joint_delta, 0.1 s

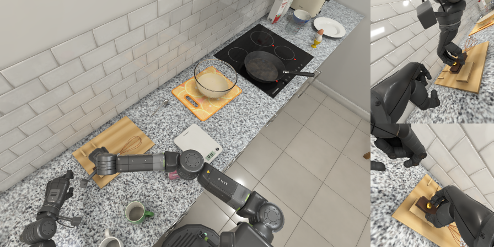R joints 95 -6 -83 45 57 -76 48, 657 58 84, -2 -10 -99, 100 5 -3, 21, tips 16 28 124, 20 65 125, 4 64 125, -12 63 120, -28 62 109. L joints 76 45 -62 75 104 -40 -31, 664 191 116, 35 -36 -86, -61 61 -50, 18, tips 17 -24 107, 17 -70 108, 6 -44 74, -10 -40 66, -21 -39 59. Torso joints 271. Base. Camera 218 113 1046, 30 -43 -85, -72 -69 10

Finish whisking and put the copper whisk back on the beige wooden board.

R501500500499500499499485t502536484i499478491m500490496r500496498l500500500 L500500500501499500501500t500500500i500500500m500500500r500500500l500500500 B500500500
